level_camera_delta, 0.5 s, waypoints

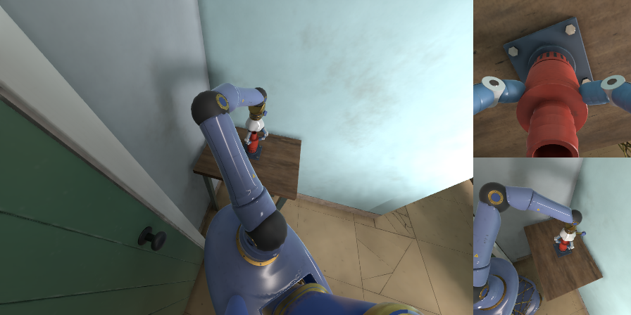R 89 635 593, 0 100 -1, 39 -1 -92, 51, tips 0 -34 140, 29 17 137, -28 17 136. Base. Camera 1545, 0 81 59, 100 0 0

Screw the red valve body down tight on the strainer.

R498501499501463500508t500494506i504502507m495502507
